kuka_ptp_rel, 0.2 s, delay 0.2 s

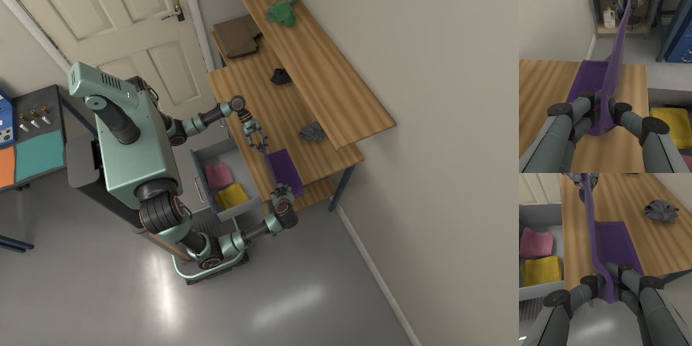R joints 3 13 101 59 -86 12, 481 -134 941, 20 72 -66, 98 -15 13, 0, tips 0 -6 146, 12 6 148, -12 5 147. L joints 4 5 101 51 -89 12, 482 93 940, 20 -72 -66, -98 -14 -13, 0, tips 0 8 146, 12 -4 147, -12 -3 148. Torso joints 808. Base. Camera 282 -607 2148, 10 43 -90, 93 -35 -6

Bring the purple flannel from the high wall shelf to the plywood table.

R: PTP_REL {A1 -1.78, A2 -0.20, A3 0.02, A4 -0.14, A5 1.18, A6 -1.29}
L: PTP_REL {A1 -1.79, A2 0.21, A3 -0.02, A4 0.26, A5 1.28, A6 -1.28}
